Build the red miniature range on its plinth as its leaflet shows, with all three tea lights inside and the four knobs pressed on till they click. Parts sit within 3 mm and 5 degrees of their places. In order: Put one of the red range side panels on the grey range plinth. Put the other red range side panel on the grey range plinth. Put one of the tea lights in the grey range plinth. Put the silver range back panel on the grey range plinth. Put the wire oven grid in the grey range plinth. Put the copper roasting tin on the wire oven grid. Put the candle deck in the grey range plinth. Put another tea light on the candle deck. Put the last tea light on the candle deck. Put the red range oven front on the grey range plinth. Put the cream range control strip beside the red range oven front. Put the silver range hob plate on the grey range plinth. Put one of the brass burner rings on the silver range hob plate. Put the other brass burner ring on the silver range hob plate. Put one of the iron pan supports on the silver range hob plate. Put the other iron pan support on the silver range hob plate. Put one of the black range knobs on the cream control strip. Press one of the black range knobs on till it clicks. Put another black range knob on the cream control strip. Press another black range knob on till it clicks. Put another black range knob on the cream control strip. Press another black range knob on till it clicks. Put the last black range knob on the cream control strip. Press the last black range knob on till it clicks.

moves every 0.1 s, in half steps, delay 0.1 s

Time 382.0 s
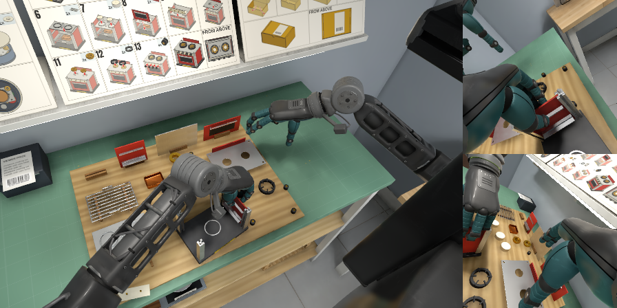C552 R540649384474597503404474512096t515488623i523606624m506606625r490540566e648638338 L519670345506600503419506442015t515468624i524438625m507438625r490460565e448630257

hold
R478504499497506500500t500511501i500485501m500488500 L500482500
R453510500494512501500 L496464499
R423514501490520500500t500514501i501488500m500488500 L475450490503492500500
R406518500487526501500t500512500i501489500m500488500 L454452479504484498500
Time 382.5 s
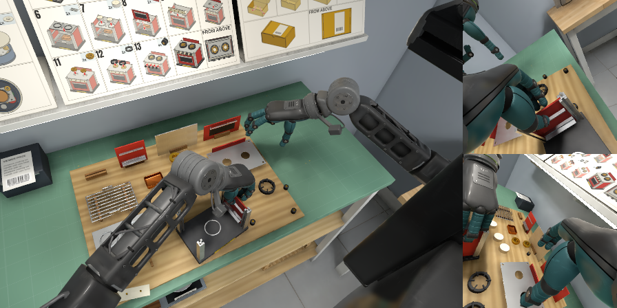C552 R534651384474597502405474518080t515498624i523591625m506595625r490540566e641641339 L519665345506600503419506442015t515468624i524438625m507438625r490460566e446628256

R395520498486530502500t500512500i500488500m500488500 L429462465505476496500
R392522498486530502500t500512500i500488500m500488500 L410472457505470496500
R390522499486530502500t500511500i500488500m500488500e388534487 L402478451506466495500
R390522499486530502500t500510500i500488500m500488500 L401478452506466495500
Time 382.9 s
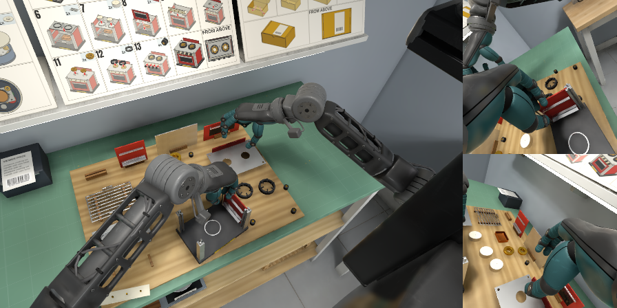C552 R513655384473596497411476540050t515513625i524577626m506580625r490540566e620648339 L504657338507599508431510428015t515468624i524438625m507438625r490460566e437623238

R390522499488532503500t500509500i500494500m500488500 L403478454506466495500e466446394
R390522501488532503500t500510500i500494500m500495500 L403478454506466495500
R390524499486530502500t500504500m500495500e408490504 L402480451508466496500
R390524499486530502500t500504500e422472529 L402480451508468496500
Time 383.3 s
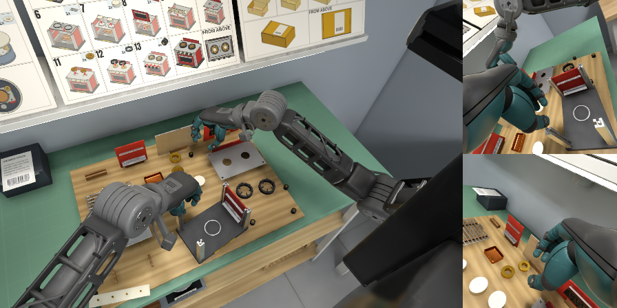C552 R489659384470595493423480560027t515525625i524566626m506568626r490540566e598649337 L484653328508599515451516414015t515468624i524438625m507438625r490460566e432611216

R393522501486532502500t500503499i500497499m500497499e426460540 L404478452508468496500
R391522500486532502500t501510497i499495498m500495498r500500498e420454535 L403478454506466495500
R391524500486530502500t500501500i500501500m501500500r500499500e413448528 L405480453505468496500
R393522504486530502500r500500501e399450506 L415480458505470496500
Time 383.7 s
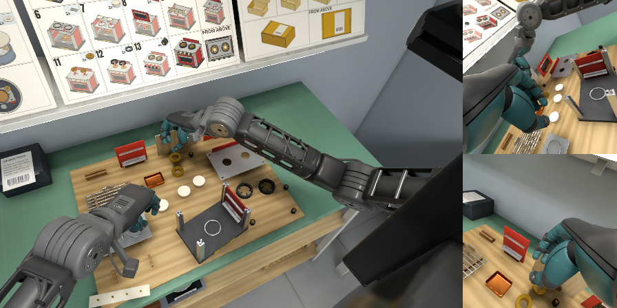C552 R467664383467594490438486577015t516532623i523561624m506563624r490540565e582640344 L464649319506598521473522406015t515468624i524438625m507438625r490460566e431592199

R397520512488528503500m500502501r500500501e396444496 L433484466505476496500
R405520515489524502500e403430504 L453490476504484498500
R433514528494514501500e428428514 L477496488503492500500
R462508534e455442514 L491498499
